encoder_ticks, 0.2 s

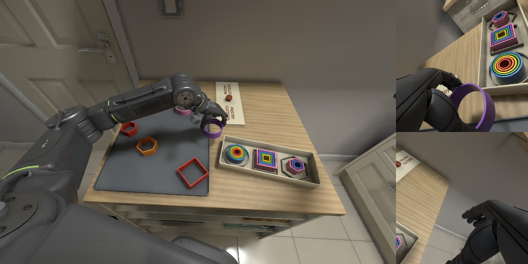R joints -6 124 23 118 -78 57 -136, 466 -294 321, 0 0 -100, 100 0 0, 81, tips 13 -10 103, 18 89 104, 3 90 105, -11 90 102, -24 88 86. L joints 60 45 -62 111 66 -66 10, 506 94 93, 0 0 -100, -64 77 0, 69, tips 12 1 105, 20 -80 105, 5 -80 105, -8 -34 48, -18 -34 44. Torso joints 704. Base. Head 18 51. Camera 126 24 529, 60 20 -77, 32 -95 0
1977,3462,2307,3392,1161,2697,499,81,13,-10,103,18,89,104,3,90,105,-11,90,102,-24,88,86,2729,2557,1342,3311,2800,1297,2158,69,12,1,105,20,-80,105,5,-80,105,-8,-34,48,-18,-34,44,704,0,0,2048,2257,2624

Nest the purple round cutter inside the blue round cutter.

1978,3461,2307,3392,1161,2697,499,81,13,-10,103,18,89,104,3,90,105,-11,90,102,-24,88,86,2732,2460,1307,3357,2683,1238,2320,54,13,-14,106,19,-73,106,5,-73,105,-8,-34,48,-18,-34,43,704,0,0,2048,2257,2624
